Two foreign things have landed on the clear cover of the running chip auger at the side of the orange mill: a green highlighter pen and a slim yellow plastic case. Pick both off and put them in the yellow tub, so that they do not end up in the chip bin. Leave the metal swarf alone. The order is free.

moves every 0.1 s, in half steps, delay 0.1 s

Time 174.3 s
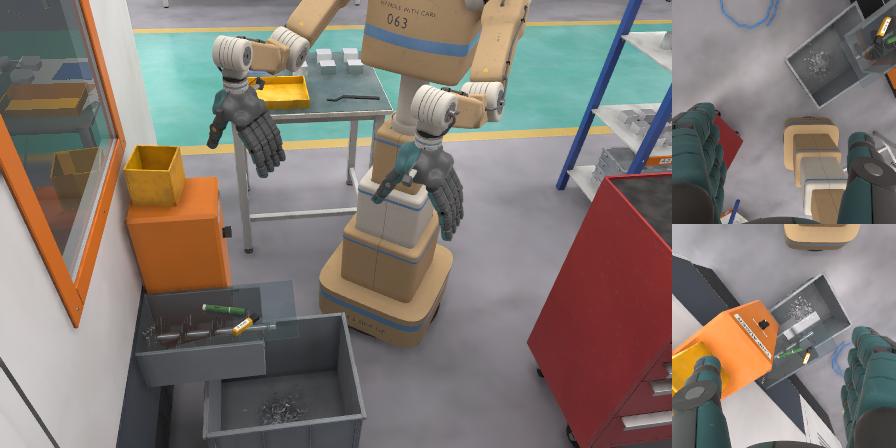C541 R443690541499600500589501454157t500404681i543593684m514593684r486593684l457593684e471651616 L553692488501600501411500545156t500597680i543407683m514407683r486407683l457407683e598653553

R502496505 L502496505
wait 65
R502494501497504501500t500503500i500497500m500497500r500497500l500497500
R501490498496508500500t500508500i500491500m500491500r500491500l500491500 L504496502
R502486495494514499500t500511500i500488500m500488500r500488500l500488500 L505496502499500502500
R501480492489520500500t500510500i500489500m500489500r500489500l500489500 L505496502
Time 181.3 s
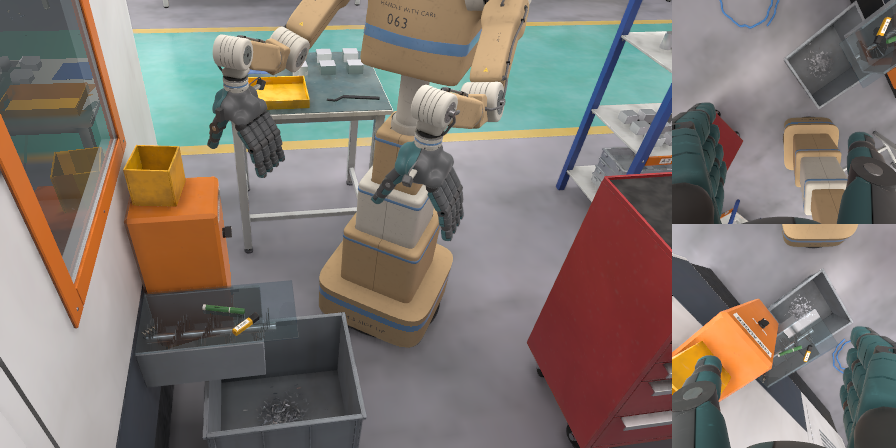C541 R443690540499600498587500450153t500409681i543587684m514587684r486587684l457587684e470651617 L554691488501600501411500545156t500597680i543407683m514407683r486407683l457407683e598654553

R502474490486524498500t500510499i500489500m500489500r500489500l500489500 L505496502497500501500
R503470488484528497500t500509499i500489500m500489500r500489500l500489500 L508496501497500503500
R504466486484530497500t500509499i500490499m500490499r500490499l500490499 L510496502497500503500
R504464486485532495500t500510499i500490499m500490499r500490499l500490499 L510496502497500503500
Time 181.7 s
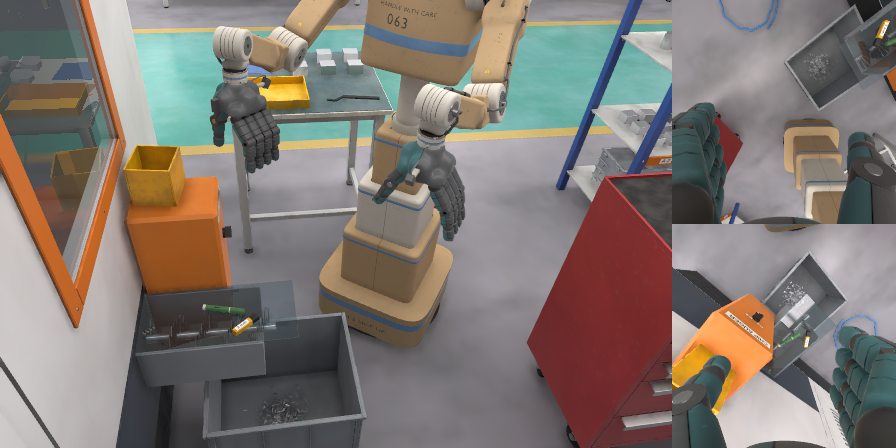C541 R443684537499599487575492435128t500420681i543574684m514574684r486574684l457574684e469652618 L555691488499600499411500545156t500597680i543407683m514407683r486407683l457407683e600655554

R504460486485530495500t500511500i500489500m500489500r500489500l500489500 L509496500497500503500
R506460487483530495500t500511500i500488500m500488500r500488500l500488500 L511496500498500504500
R507458488484530493500t500511500i500487500m500487500r500487500l500487500 L513496501498500505500
R507456490484530491500t500511500i500488500m500488500r500488500l500488500 L513496499496500505500
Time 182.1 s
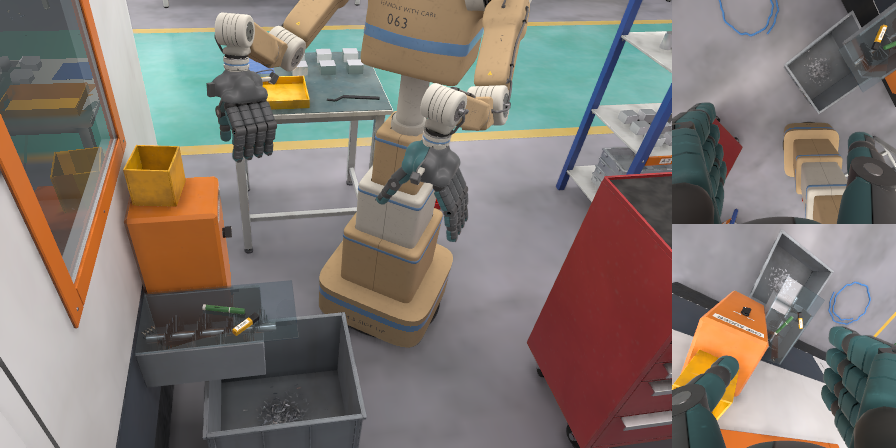C541 R444676533498597475557480420104t500431681i543561684m514561684r486561684l457561684e467652620 L557691487496600497411498546156t500597680i543407683m514407683r486407683l457407683e603657554

R507452488484530491500t500511500i500488500m500488500r500488500l500488500 L513494499496500505500
R507452490484530491500t500511500i500488500m500488500r500488500l500488500 L513496501496500505500
R509450491483528490500t500511500i500488500m500488500r500488500l500488500 L513496499496500505500
R509448491483528488500t500511500i500488500m500488500r500488500l500488500 L514496498496500505500
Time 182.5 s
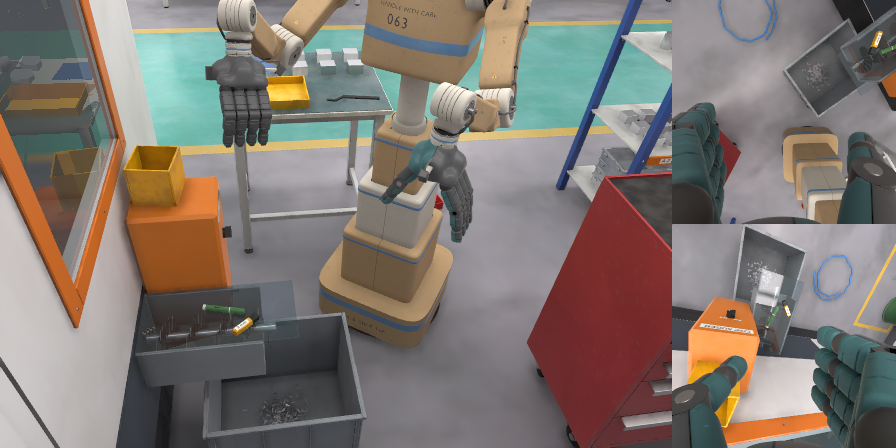C541 R445667530498594465538469413082t500440681i543548684m514548684r486548684l457548684e466651620 L559691487493600494411497546156t500597680i543407683m514407683r486407683l457407683e606659554

R510448491483528488500t500512500i500488500m500488500r500488500l500488500 L515494500496500505500
R511446490483528488500t500512500i500495500m500495500r500495500l500495500 L515496500496500505500
R510444491482526486500t500512500i500495500m500495500r500495500l500495500 L514494498496498505500
R510442491483526484500t500512500 L514496498496498505500
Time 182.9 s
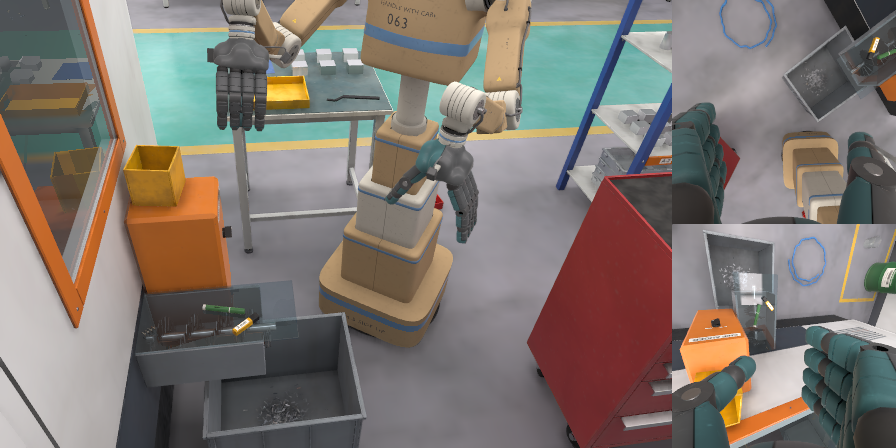C541 R447656527497589454515455412058t500452681i543535684m514535684r486535684l457535684e464650621 L562691486490599490411495546156t500597680i543407683m514407683r486407683l457407683e611661555

R510442491483526484500t500504498i500496499m500496499r500496499l500496499 L515496500496500505500
R510442491483526484500t500502500i500499500m500499500r500499500l500499500 L515496500496500505500
R512440492483526484500t500502500i500499500m500499500r500499500l500499500 L513494499495500507500
R512438492484526482500t500509499i500497500m500497500r500497500l500497500 L513496499496500505500
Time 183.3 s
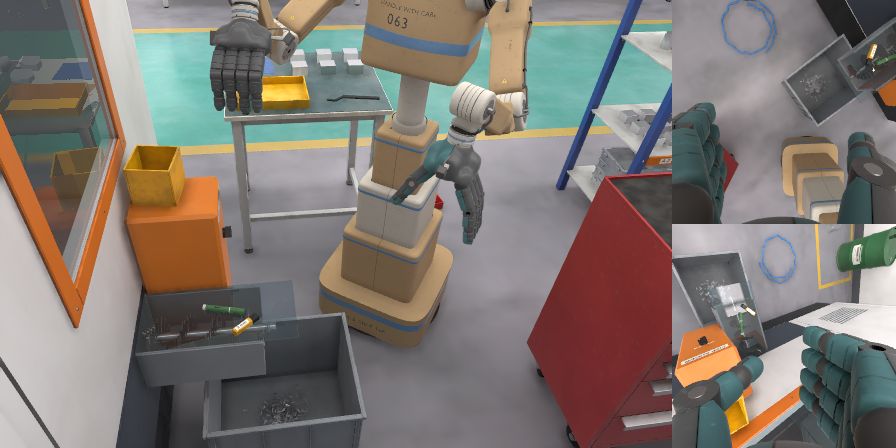C541 R450642524497581442488442419047t500460680i543533683m514533683r486533683l457533683e461646620 L565690485486598487411493545156t500597680i543407683m514407683r486407683l457407683e617663556

R510438491484524482500t500502500i500501500m500501500r500501500l500501500 L513496499496500505500
R510438491482522481500t500503500i500499500m500499500r500499500l500499500 L513496499496500505500
R513436490483522479500i500502500m500502500r500502500l500502500 L513494499496500505500
R512438492483524479500 L511494500496500505500
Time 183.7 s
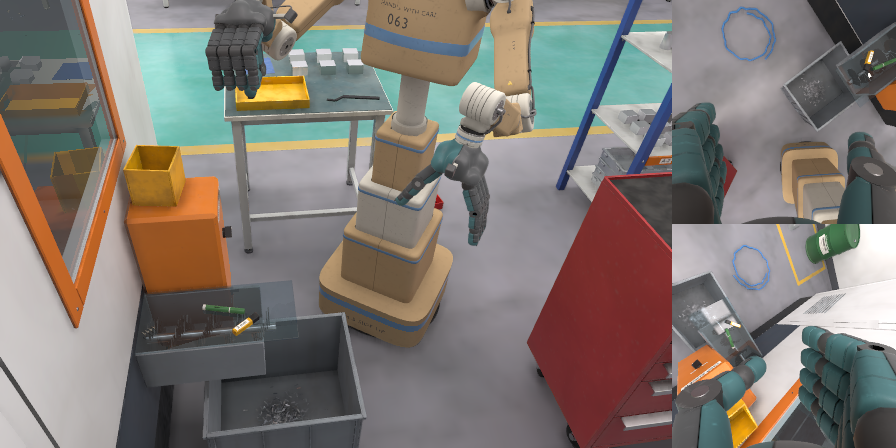C541 R452630521496575434467436430043t500464680i543532683m514532683r486532683l457532683e460643620 L568690484482597484412492546156t500597680i543407683m514407683r486407683l457407683e621664556

R510436491483522479500 L511496500497500503500
R511436490482520477500 L511496500497500503500
R509438489482520477500 L508496501496500505500
R509440491484520478500 L508496501497500503500
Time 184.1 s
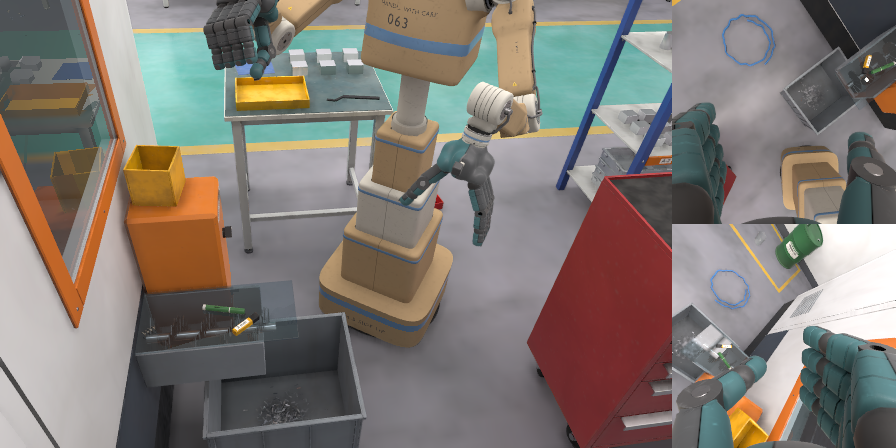C541 R454617518496566425446436446044t500464680i543533683m514533683r486533683l457533683e459639618 L570690483480596481412490546156t500597680i543407683m514407683r486407683l457407683e625664557

R510442491485518480500 L508496501497500503500
R508448492484514482500t500499500 L506496501
R507458494488512484500 L506496501499500502500
R503468497490510487500 L504494502497500501500
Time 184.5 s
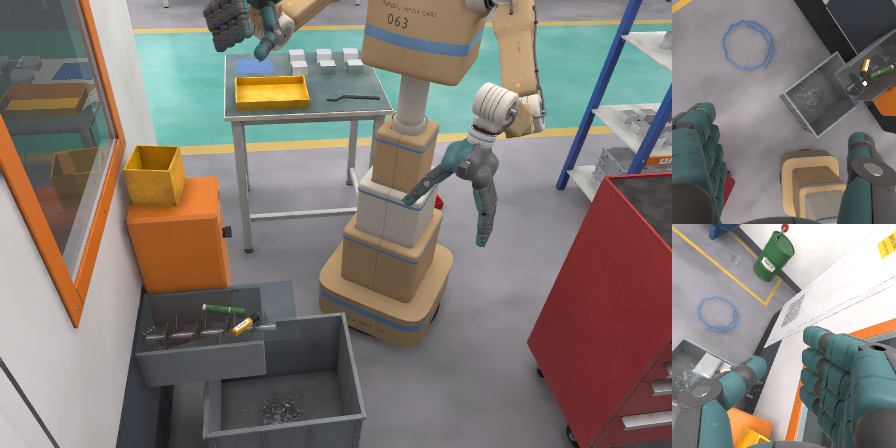C541 R457604515495557418428441463044t500464680i543533683m514533683r486533683l457533683e459634616 L572690482477595479412489547156t500597680i543407683m514407683r486407683l457407683e629665558

R503476497493506490500
R502482501494504493500 L501496503
hold
R498496504
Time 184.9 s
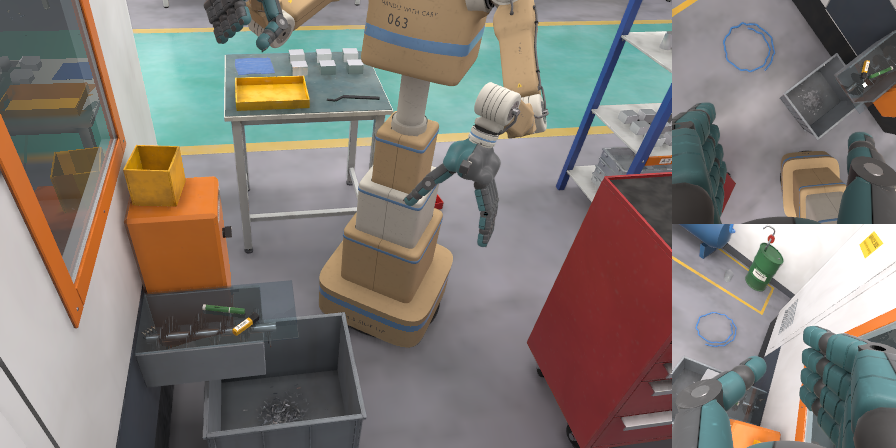C541 R457599514495554416422445469044t500464680i543533683m514533683r486533683l457533683e459633615 L572690482477595478412490547156t500597680i543407683m514407683r486407683l457407683e629665558

hold
L500496504
hold
hold
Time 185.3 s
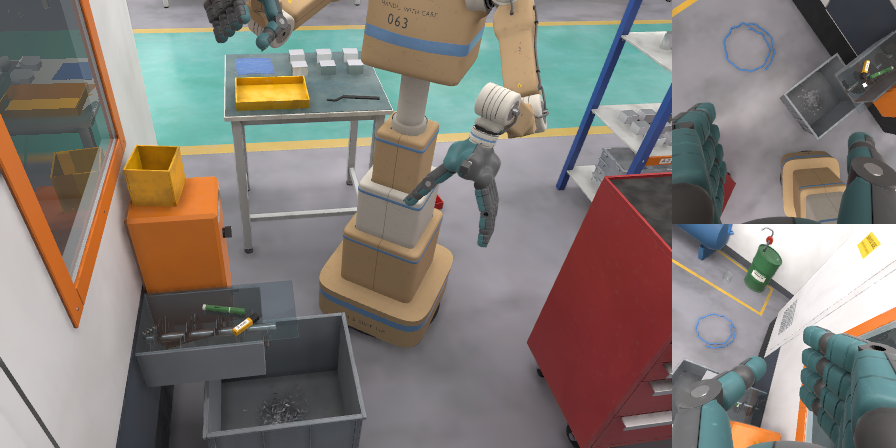C541 R457599514495553416422445470044t500463680i543533683m514533683r486533683l457533683e459633615 L572690482477595478412490547156t500597680i543407683m514407683r486407683l457407683e629665558

R501496507 L500494504
R500494509 L501492507
R499494508
hold
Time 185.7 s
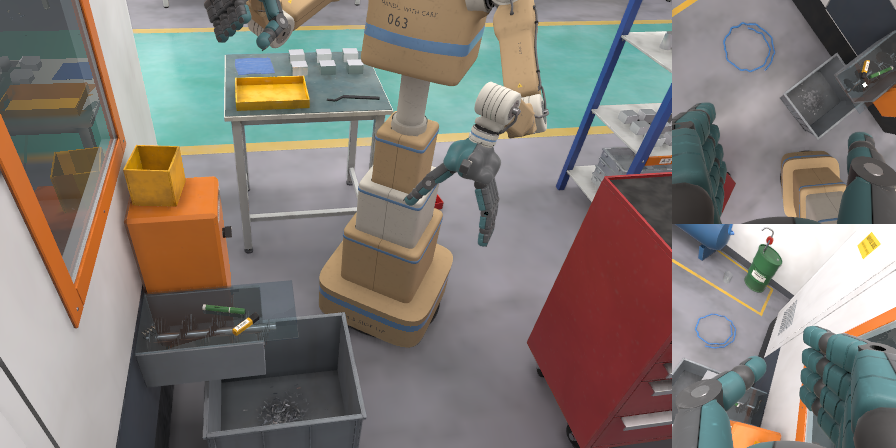C541 R457599514495553416422445469044t500463680i543533683m514533683r486533683l457533683e459633615 L573689483477595478412490547156t500597680i543407683m514407683r486407683l457407683e630665558

L498496504
hold
hold
R500500504 L500498504
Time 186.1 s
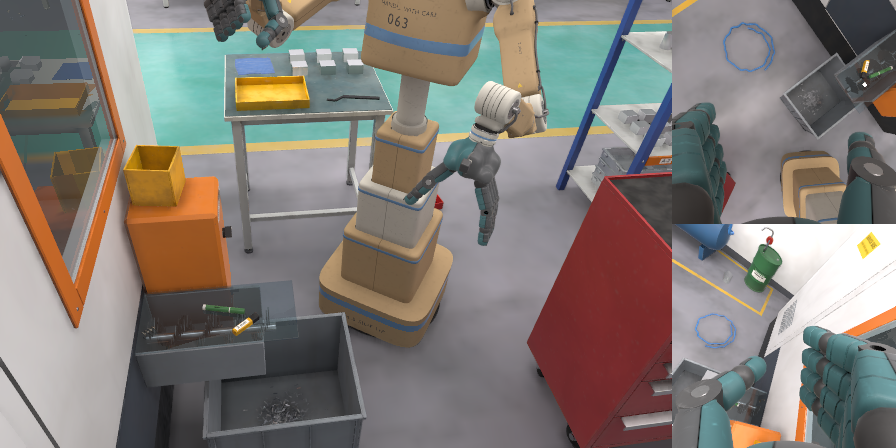C541 R457599514495553416422445469044t500463680i543533683m514533683r486533683l457533683e459633615 L572689483477595478412490547156t500597680i543407683m514407683r486407683l457407683e630665558

R500506504e504508495 L500504504e491504496
R500512504e504514495 L500512504e491512496
R498518504e504520495 L501518503e490518493
R498524504e504526495 L499524502e490524493
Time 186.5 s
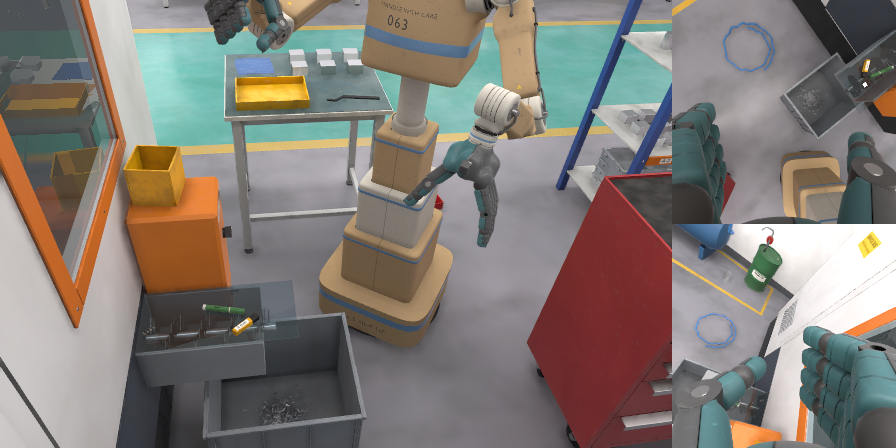C541 R457602514495553416422445469044t500463680i543533683m514533683r486533683l457533683e459636615 L573692483477595478412490547156t500597680i543407683m514407683r486407683l457407683e630668558

R498530504e504532495 L499530502e490530493
R500534504e504538495 L498534504e491534496
R499540506e503542497 L500540504e490538498
R499548506e505548498 L500546504e492540499
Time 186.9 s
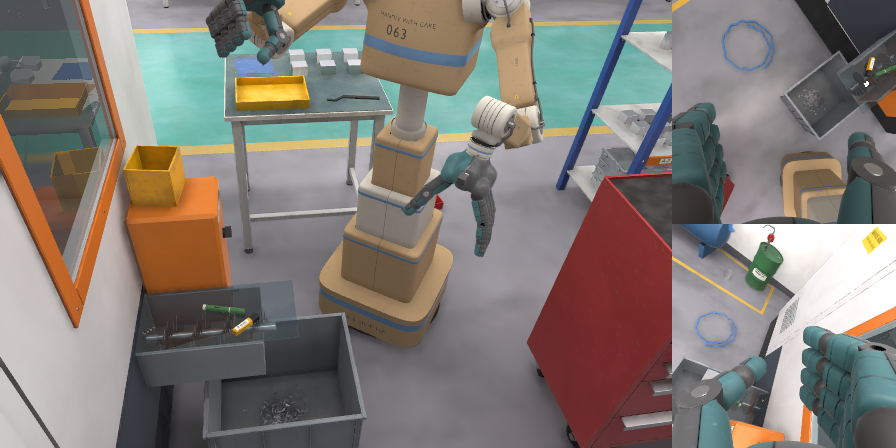C541 R457608514495553416422445469044t500463680i543533683m514533683r486533683l457533683e459642615 L572699483477595478412489547156t500597680i543407683m514407683r486407683l457407683e630675558

R500544504e505546498 L500542504e490540498
R501538503e504540495 L499538502e491536496
R498536504e504538495 L499534502e489534495
R498536504e504538495 L500534504e491534496
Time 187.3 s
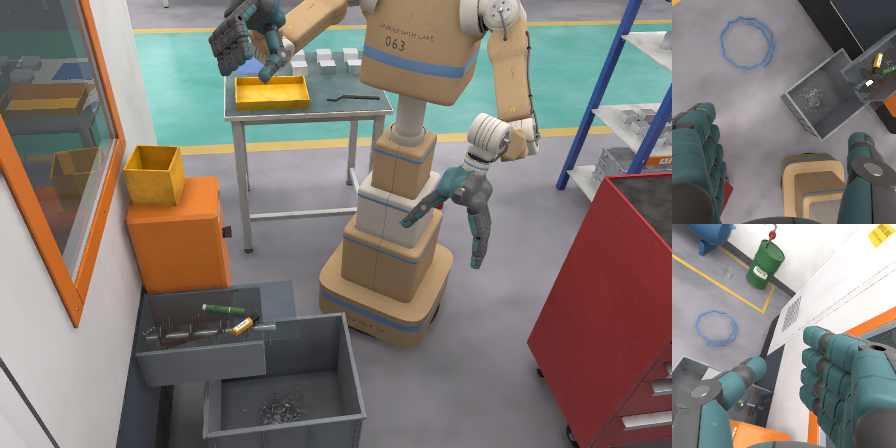C541 R457619514495553416422445470044t500463680i543533683m514533683r486533683l457533683e459652616 L573709483477595478412489547156t500597680i543407683m514407683r486407683l457407683e630684559

R498534504e502536495 L500532504e492534494
R500534504e502536495 L501534503e492536494
R500536504e502540495 L499536502e492536494
R500538504e504542495 L498538504e491538496
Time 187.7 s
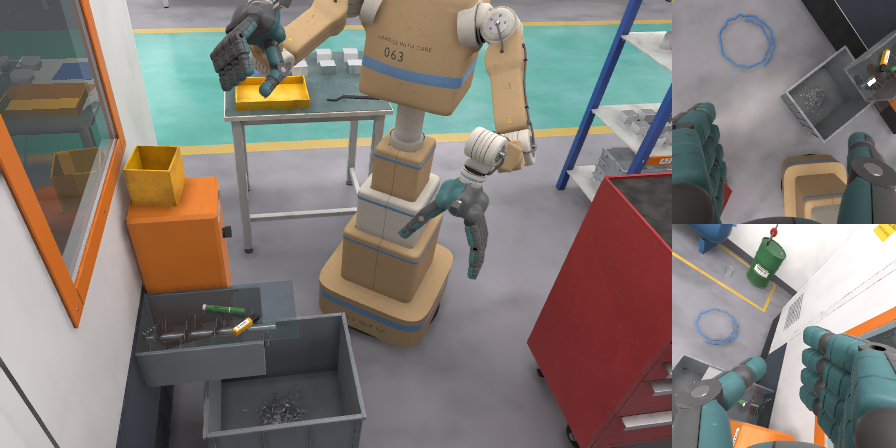C541 R457628514495553416422445469044t500463680i543533683m514533683r486533683l457533683e459661616 L573718483477595478412489547156t500597680i543407683m514407683r486407683l457407683e630693558

R498538504e502540495 L500538504e491538496
R498540504e502540495 L501538503e491538496
R500536504e502540495 L501536503e492536494
R500534504e502538495 L499534502e492536494
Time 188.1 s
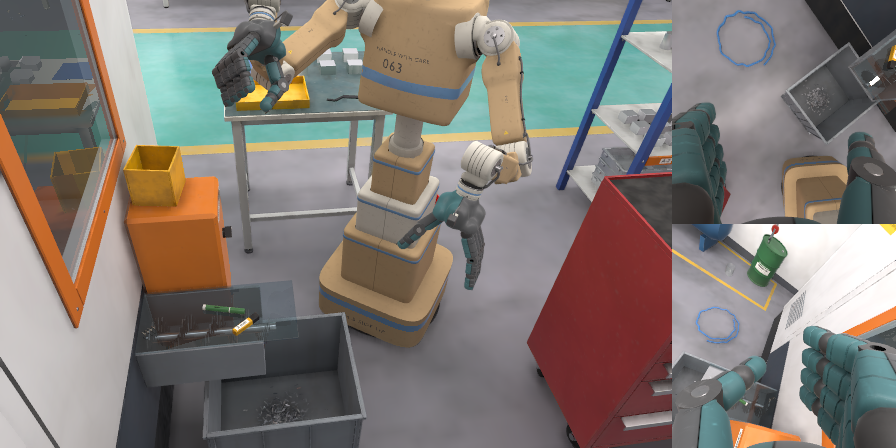C541 R457637514495553416422445469044t500463680i543533683m514533683r486533683l457533683e459670615 L573727483477595478412490547156t500597680i543407683m514407683r486407683l457407683e630702558

R500534504e502538495 L498534504e492536494
R498536504e502538495 L500534504e492536494
R498536504e502538495 L501536503e492536494
R500536504e502538495 L501536503e492536494
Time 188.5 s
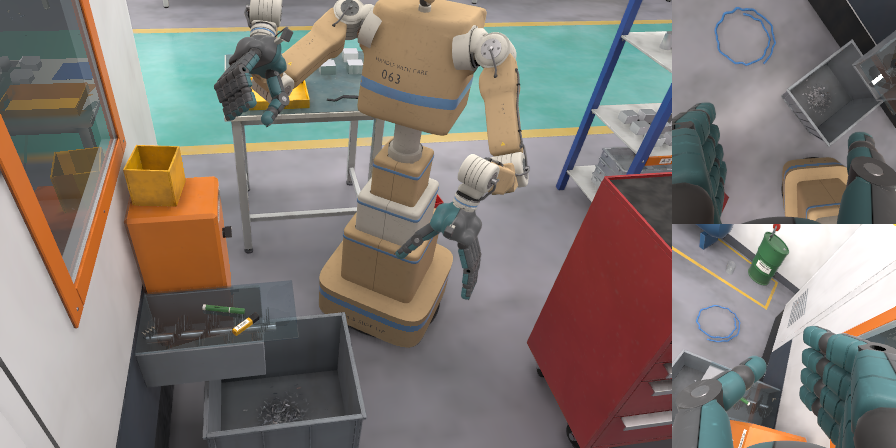C541 R457647514495553416422445469044t500463680i543533683m514533683r486533683l457533683e458682615 L573737483477595478412490547156t500597680i543407683m514407683r486407683l457407683e630713558

R500534504e502538495 L499534502e492536494
R498534504e501538494 L498534504e492536494
R499536502e501538494 L500534504e492536494
R499536502e502538495 L501534503e494536493
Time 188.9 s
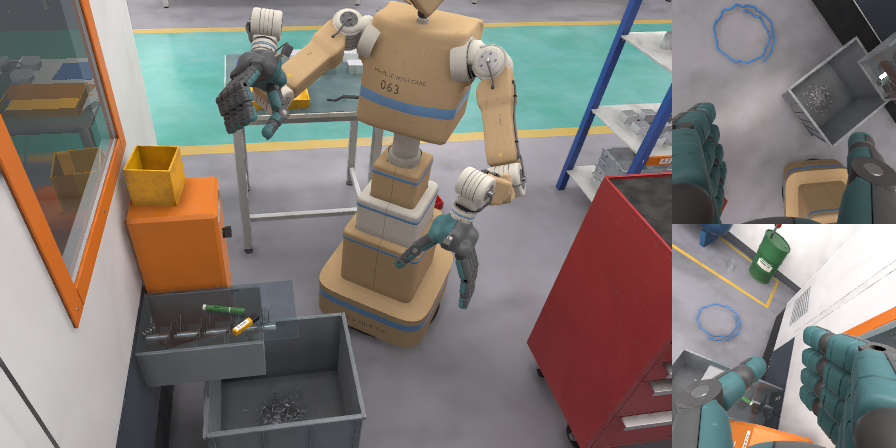C541 R457655514495553416422445469044t500463680i543533683m514533683r486533683l457533683e458690615 L572746483477595478412489547156t500597680i543407683m514407683r486407683l457407683e630722558

R500536504e501538494 L501534503e492536492
R500538504e501542494 L499538502e492538494
R498538504e501542494 L498538504e492538494
R498536504e501538494 L498534504e492538492
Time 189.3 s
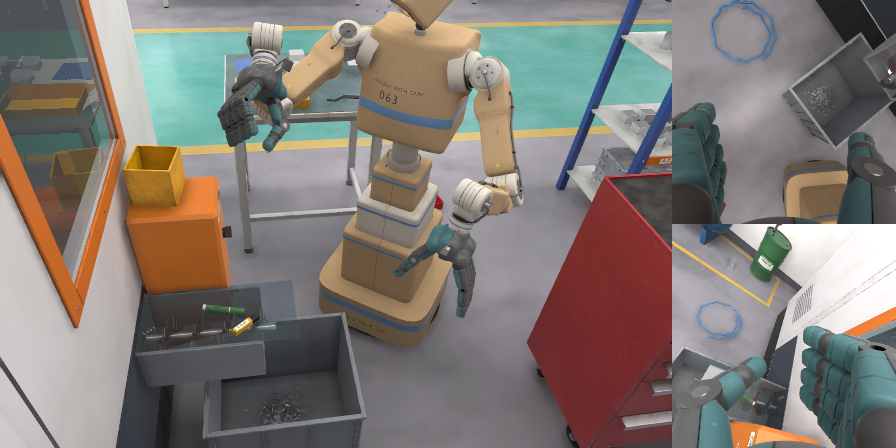C541 R457663514495553416422445469044t500463680i543533683m514533683r486533683l457533683e457697614 L573754483477595478412490547156t500597680i543407683m514407683r486407683l457407683e631729557

R498536504e501540494 L499534502e492538492
R500538504e501542494 L501538503e492538492
R501534503e501538492 L501534503e494538493
R501534503e500538491 L501534503e492538492
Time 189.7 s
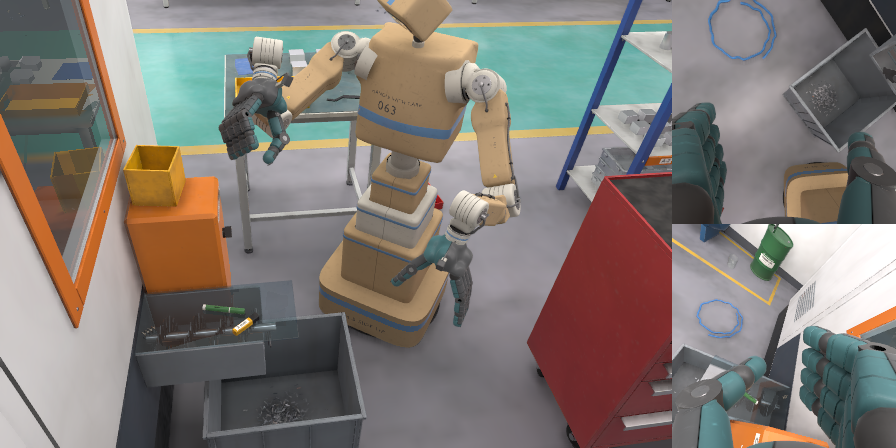C541 R457672514495553416422445470044t500463680i543533683m514533683r486533683l457533683e456706614 L573763483477595478412490547156t500597680i543407683m514407683r486407683l457407683e631738557

R498538504e499542493 L499536502e492540492
R498540504e499544493 L499540502e492542492
R498538504e499544493 L499538502e494540493
R500536504e499540493 L501534503e494538493
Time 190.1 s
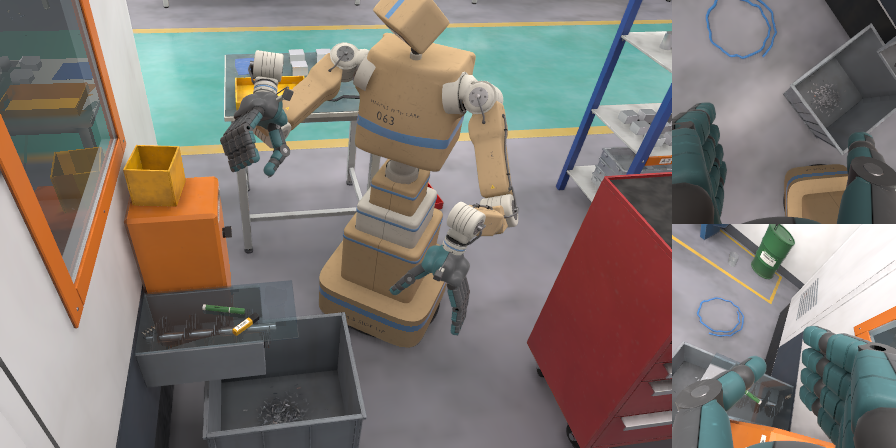C541 R457681514495553416422445469044t500463680i543533683m514533683r486533683l457533683e455716613 L573772483477595478412490547156t500597680i543407683m514407683r486407683l457407683e632748556

R500534504e500540491 L500532504e495538491
R500536504e500542491 L498534504e495540491
R499538502e499542493 L499538502e495540491
R499536502e497540492 L501536503e495538491
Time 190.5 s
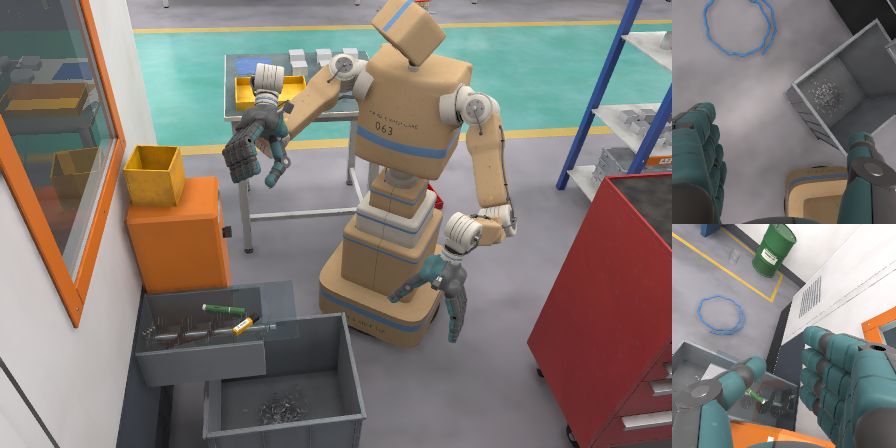C541 R457691514495553416422445469044t500463680i543533683m514533683r486533683l457533683e454727612 L572781483477595478412490547156t500597680i543407683m514407683r486407683l457407683e633759555

R500528504e498536490 L501530503e496536489
R500522504e496530489 L501522503e495534487
R500516504e498524490 L501514503e495526487
R500510504e501516494 L499510502e492516492
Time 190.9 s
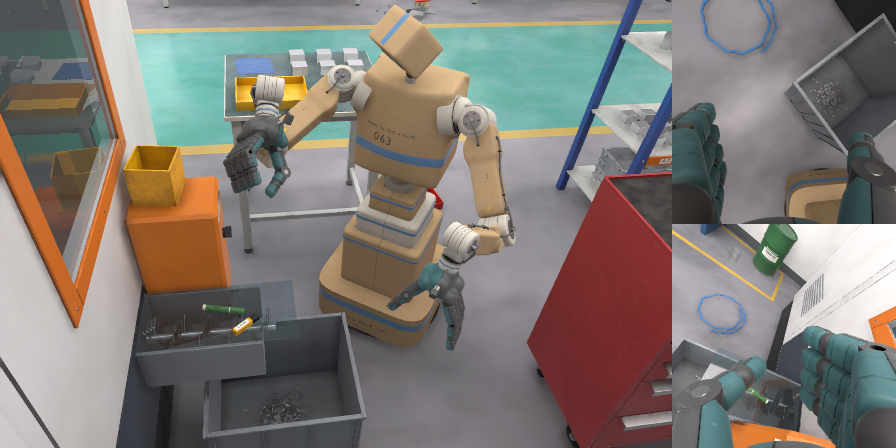C541 R457698514495553416422445470044t500463680i543533683m514533683r486533683l457533683e452734611 L573788483477595478412490547156t500597680i543407683m514407683r486407683l457407683e634766553

R500502504e502508495 Le491506496
R500498504
hold
hold
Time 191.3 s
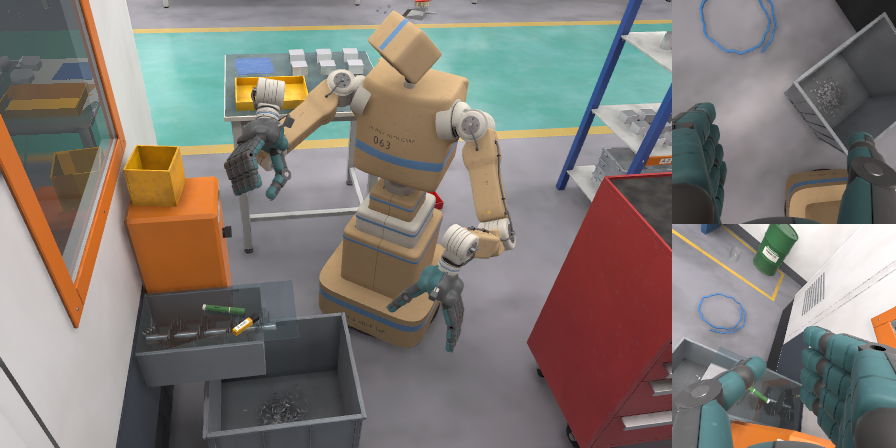C541 R457699515495553416422445470044t500463680i543533683m514533683r486533683l457533683e452735610 L573789483477595478412490547156t500597680i543407683m514407683r486407683l457407683e634767552

hold
R499502502 L501500503
R499508502e503512497 L501506503e493508497
R499518502e502522495 L499516502e493520495
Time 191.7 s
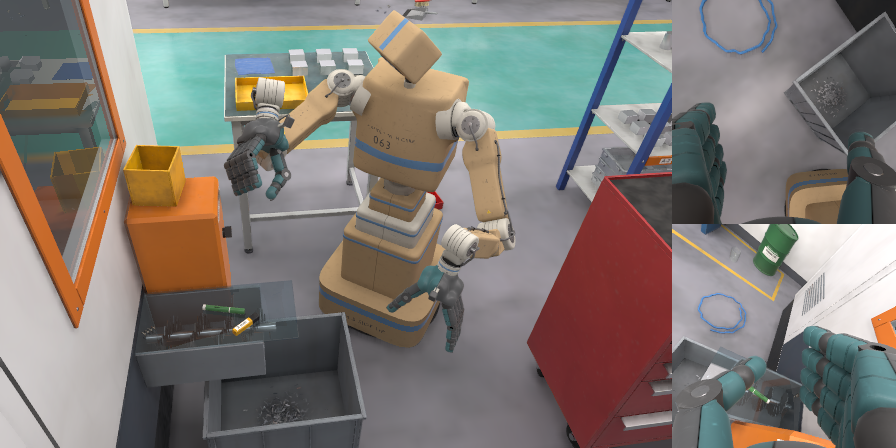C541 R457699514495553416422445470044t500463680i543533683m514533683r486533683l457533683e452735610 L573790483477595478412490547156t500597680i543407683m514407683r486407683l457407683e634768553

R497528501e499534493 L499528502e494530493
R497536501500500500500e497542492 L499536502e497538492
R498544504e496548494 L501542503502500501500e496544494
R498550504e498556495 L501548503e497546497
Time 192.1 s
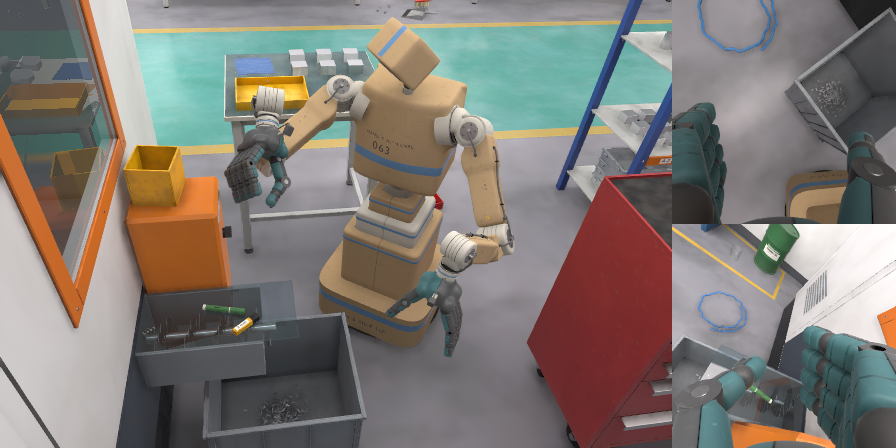C541 R457707514495554416422445469044t500463680i543533683m514533683r486533683l457533683e451744610 L572798483477595478412489547156t500597680i543407683m514407683r486407683l457407683e635776552

R499548502500500500500e498554495 L501546503e495548496
R499542502e497548492 L501542503e496546494
R501536503e496544489 L499536502e495544491
R501538503e495544491 L499536502e495544491
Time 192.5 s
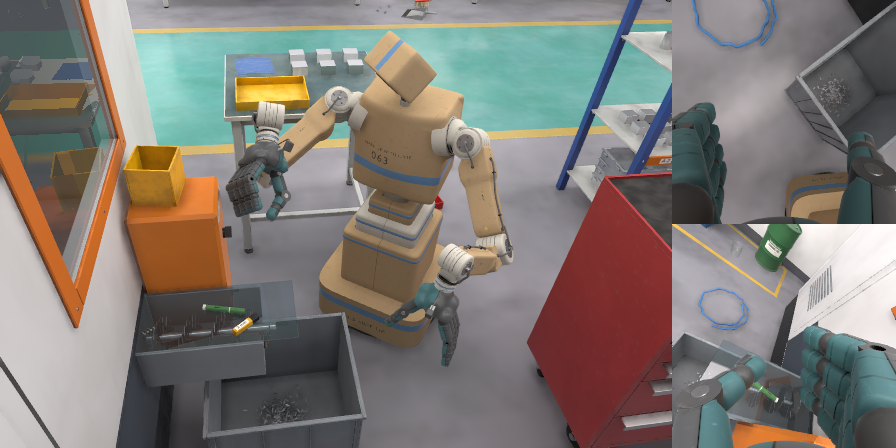C541 R457717514495554416422445469044t500463680i543533683m514533683r486533683l457533683e450753609 L573807483477595479412489547156t500597680i543407683m514407683r486407683l457407683e636784551

R499540502e495546491 L501538503e497544492
R498536504e493544490 L501536503e497544492
R498538504e493544490 L499538502e495544491
R499540502e495546491 L501540503e495544491
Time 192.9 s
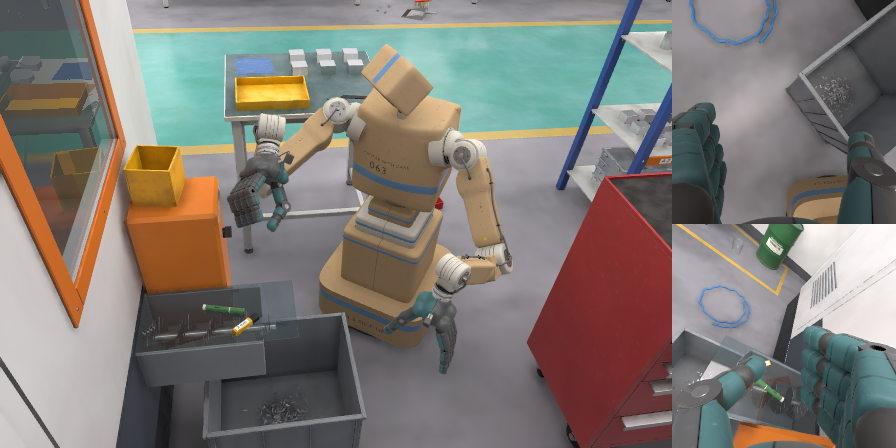C541 R457727514495554416422445469044t500463680i543533683m514533683r486533683l457533683e447764607 L573817483477595479412489547156t500597680i543407683m514407683r486407683l457407683e638795549

R499538502e494544489 L501536503e498542490
R501534503e494542489 L499534502500500500500e498542490
R500536504e493544490 L499538502e496542489
R498538504e493546490 L502538501e498542490
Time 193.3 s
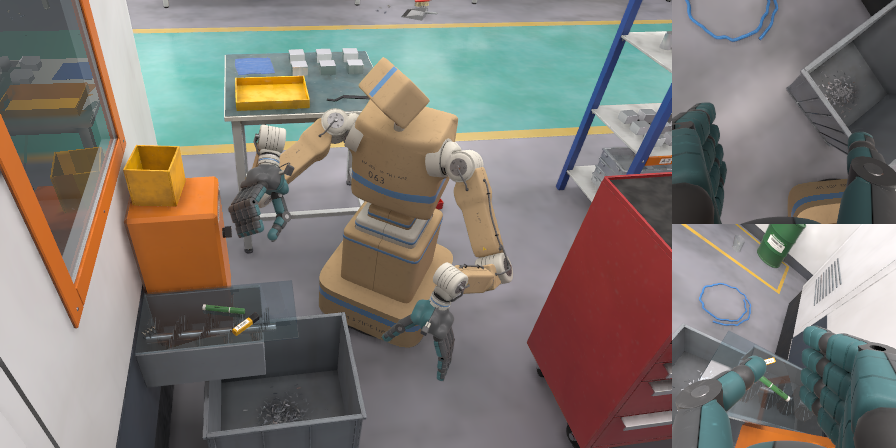C541 R457735514495554416422445469044t500463680i543533683m514533683r486533683l457533683e445771606 L572826483477595479412489547156t500597680i543407683m514407683r486407683l457407683e639802548

R499536502e493544490 L501534503e500540489
R501534503e494542489 L499532502e499540488
R500538504e493544490 L500536500e498542490
R498534504e491544490 L499534502e500540489
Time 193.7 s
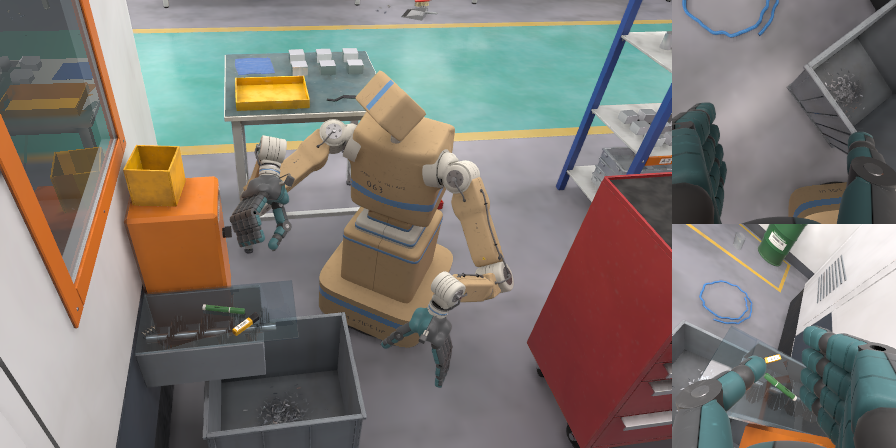C541 R457744514495554416422445469044t500463680i543533683m514533683r486533683l457533683e443780605 L573835483477595479412489546156t500597680i543407683m514407683r486407683l457407683e641810546

R499532502e491542490 L501534503e503540488
R500532504e492542488 L502532501e503538488
R502526505e490538487 L499526502e502536486
R500516504e491530485 L499516502e503528484
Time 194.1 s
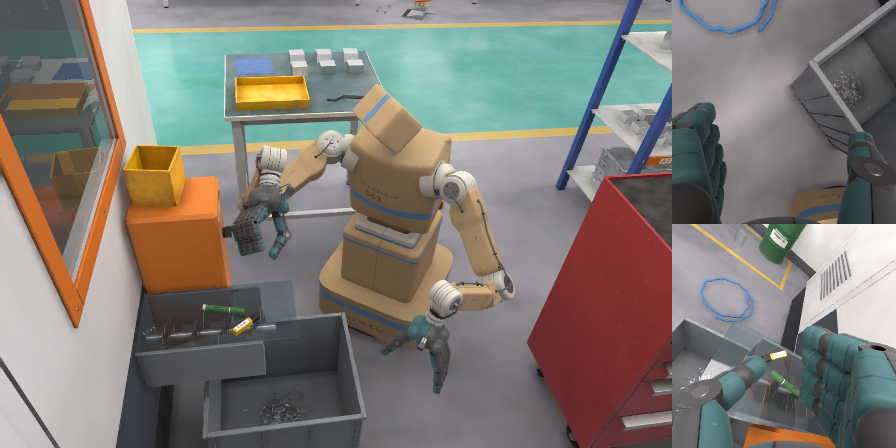C541 R457754514495554416422445469044t500463680i543533683m514533683r486533683l457533683e439791602 L573844483477595479412489546156t500597680i543407683m514407683r486407683l457407683e645820543

R500506504e496520489 L500506500497500501500e500518489
R500498504 L502496501
R500494504
R498498504500500500500
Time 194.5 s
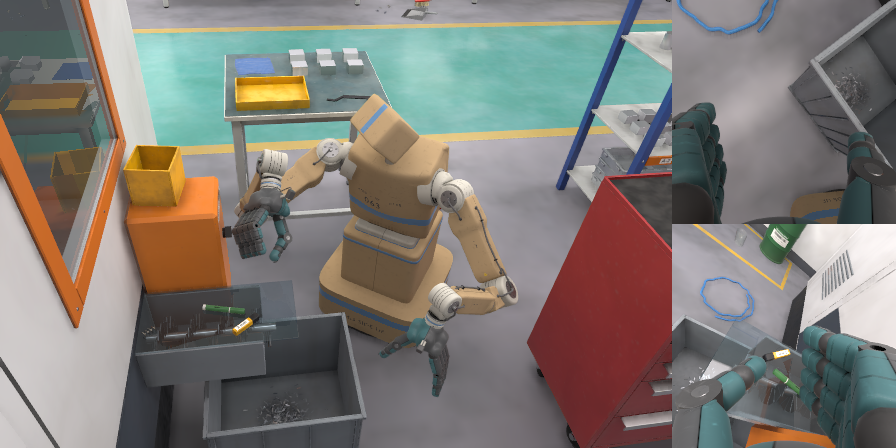C541 R457755515495554416422445469044t500463680i543533683m514533683r486533683l457533683e438791601 L572845483477595478412489547156t500597680i543407683m514407683r486407683l457407683e647821541

L499502502
hold
R499500502
hold
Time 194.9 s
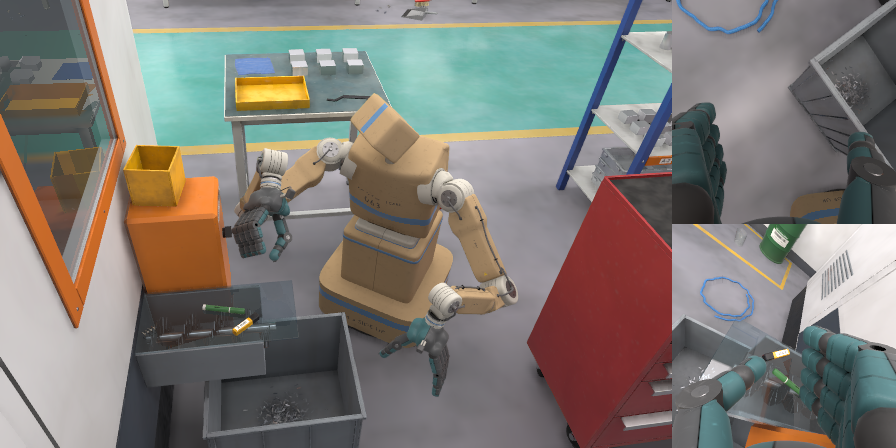C541 R457755515495554416422445469044t500463680i543533683m514533683r486533683l457533683e438791601 L572846483477595478412489547156t500597680i543407683m514407683r486407683l457407683e646821541

hold
hold
hold
hold
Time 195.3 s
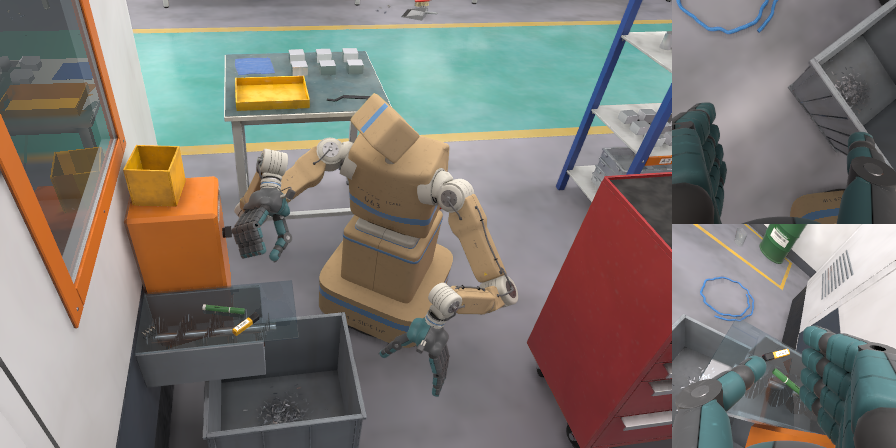C541 R457755515495554416422445469044t500463680i543533683m514533683r486533683l457533683e438792601 L572846483477595478412489547156t500597680i543407683m514407683r486407683l457407683e646821541

hold
hold
hold
hold
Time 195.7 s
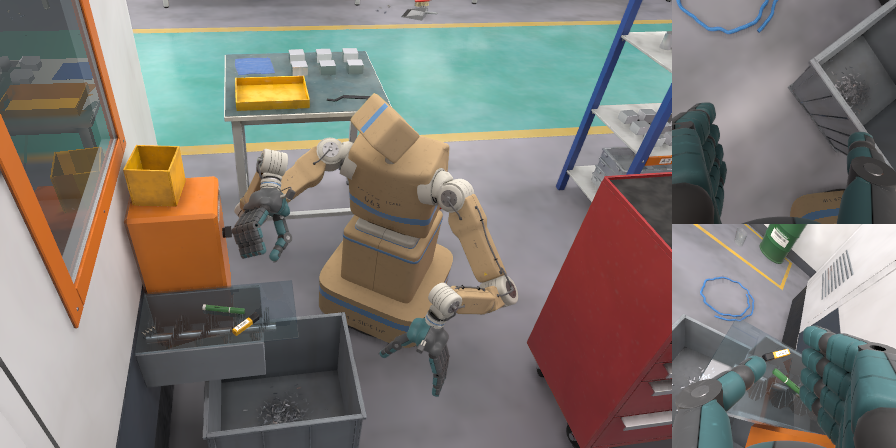C541 R457755515495554416422445469044t500463680i543533683m514533683r486533683l457533683e438792601 L572846483477595478412489547156t500597680i543407683m514407683r486407683l457407683e646821541

hold
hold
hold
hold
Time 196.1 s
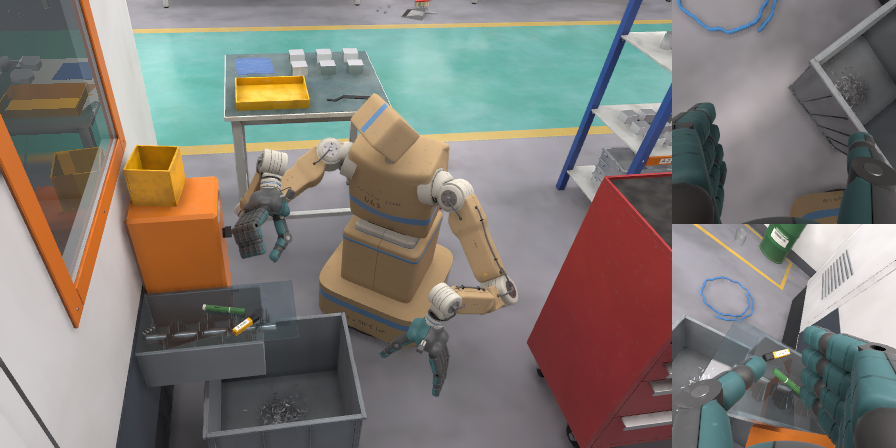C541 R457755515495554416422445469044t500463680i543533683m514533683r486533683l457533683e438792601 L572846483477595478412489547156t500597680i543407683m514407683r486407683l457407683e646821541

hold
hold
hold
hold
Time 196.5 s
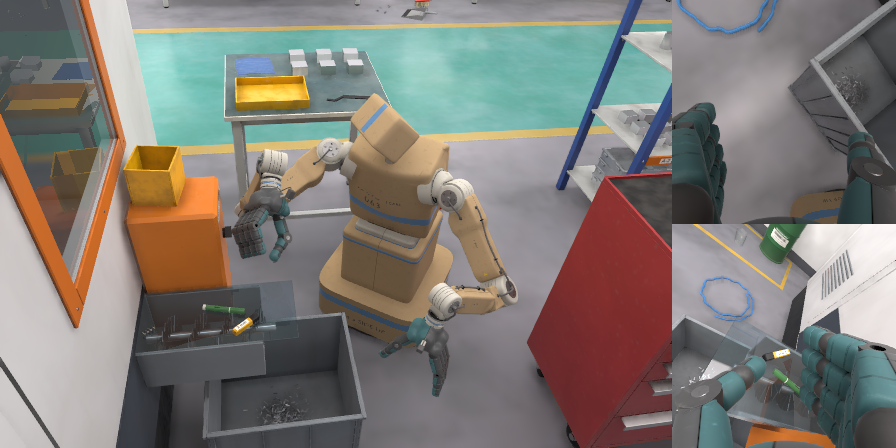C541 R457755515495554416422445469044t500463680i543533683m514533683r486533683l457533683e438792601 L572846483477595478412489547156t500597680i543407683m514407683r486407683l457407683e646821541

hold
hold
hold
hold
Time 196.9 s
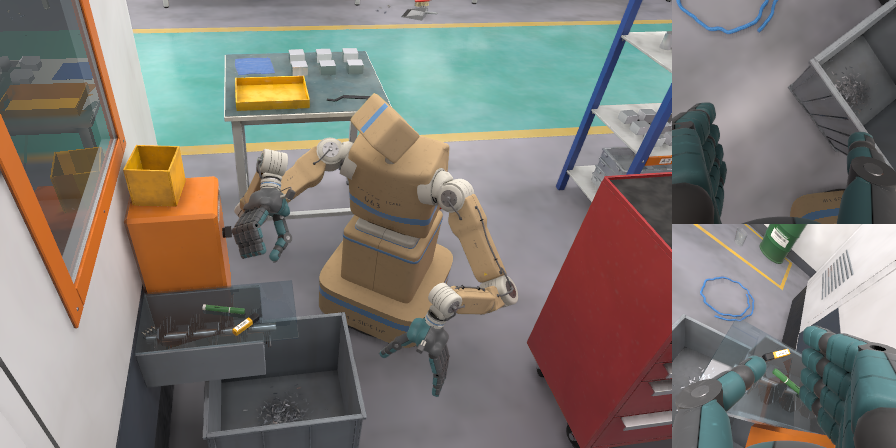C541 R457755515495554416422445469044t500463680i543533683m514533683r486533683l457533683e438792601 L572846483477595478412489547156t500597680i543407683m514407683r486407683l457407683e646821541

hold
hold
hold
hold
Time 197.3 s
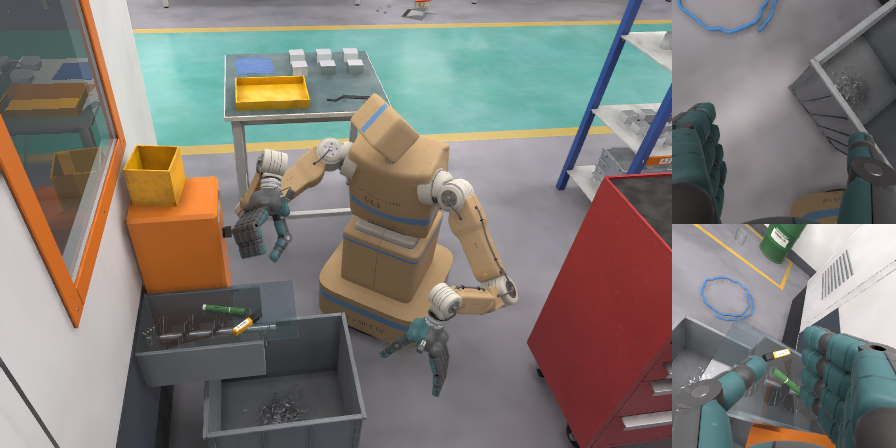C541 R457755515495554416422445469044t500463680i543533683m514533683r486533683l457533683e438792601 L572846483477595478412489547156t500597680i543407683m514407683r486407683l457407683e646821541

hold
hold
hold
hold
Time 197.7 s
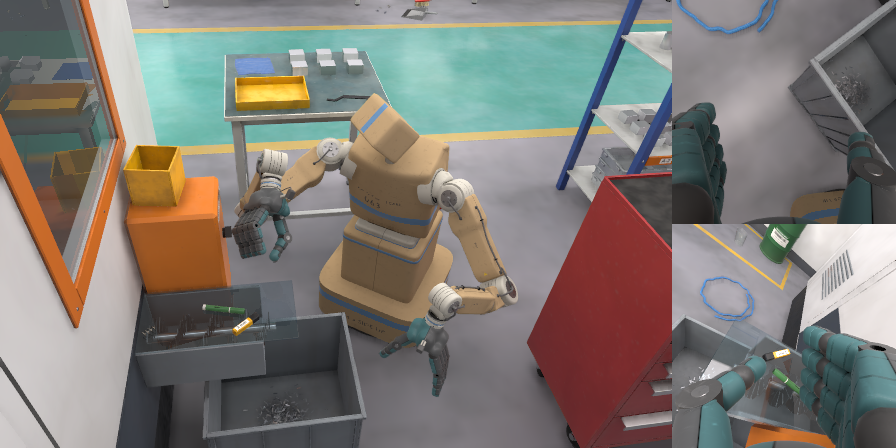C541 R457755515495554416422445469044t500463680i543533683m514533683r486533683l457533683e438792601 L572846483477595478412489547156t500597680i543407683m514407683r486407683l457407683e646821541

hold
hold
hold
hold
